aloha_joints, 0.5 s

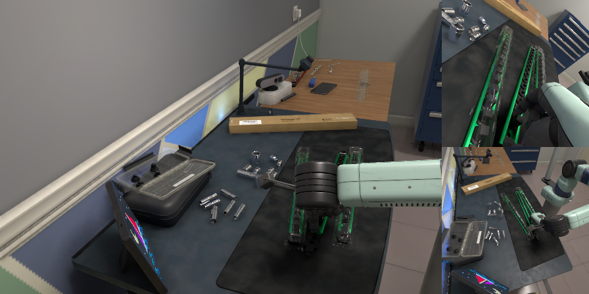R joints 16 80 -77 89 34 84 103, 162 -437 22, -13 3 -99, -95 29 13, 16, tips 15 28 122, 15 75 125, 6 43 73, -10 40 65, -21 39 58. Camera 813 -528 561, -87 -16 -47, -15 99 -5
[0.272, 1.391, -1.336, 1.558, 0.602, 1.458, 1.797, 0.17, 0.015, 0.028, 0.122, 0.015, 0.075, 0.125, 0.006, 0.043, 0.073, -0.010, 0.040, 0.065, -0.021, 0.039, 0.058]

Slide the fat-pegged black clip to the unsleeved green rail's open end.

[0.277, 1.405, -1.319, 1.557, 0.617, 1.447, 1.802, 0.54, 0.016, -0.004, 0.124, 0.014, 0.084, 0.125, 0.006, 0.043, 0.074, -0.010, 0.040, 0.065, -0.021, 0.039, 0.059]
